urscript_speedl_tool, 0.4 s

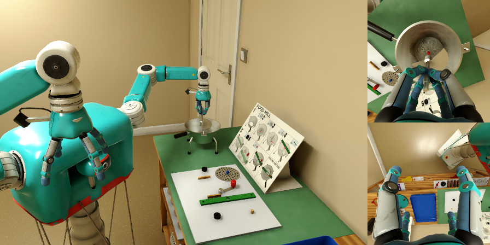R -223 334 517, 0 100 0, 58 0 81, 126, tips 0 -73 123, 72 0 123, 0 72 123, -72 0 123. L 102 612 1454, 0 100 -1, -45 0 89, 5, tips 0 6 123, 10 0 123, 0 -13 123, -8 0 123. Base. Camera 830, 0 42 91, 100 0 0

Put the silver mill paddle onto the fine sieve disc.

speedl(in_tool([0.000, 0.000, 0.000, 0.00, 0.00, 0.00]), a=5) # right
rq_move(0) # right
set_thumb([0.000, 0.000, 0.000]) # right
set_index([0.000, 0.000, 0.000]) # right
set_middle([0.000, 0.000, 0.000]) # right
set_ring([0.000, 0.000, 0.000]) # right
speedl(in_tool([-0.001, 0.001, 0.066, 0.00, 0.00, 0.00]), a=5) # left
rq_move(255) # left
set_thumb([0.000, 0.000, 0.000]) # left
set_index([0.000, -0.001, -0.002]) # left
set_middle([0.000, 0.000, 0.000]) # left
set_ring([0.000, 0.000, 0.000]) # left
set_base([0.000, 0.000, 0.000])
